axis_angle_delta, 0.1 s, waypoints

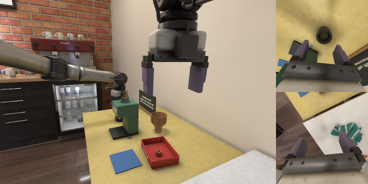R 500 64 324, 2 3 -100, 98 -19 1, 94. L 529 614 102, -2 4 -100, 90 45 0, 73. Camera 330 -160 375, 37 90 -23, 92 -38 1

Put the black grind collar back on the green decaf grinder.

right position: 0.0 0.0 0.0
left position: 0.1 1.3 -3.1; rotation: -0.23 -0.17 0.96 8.6
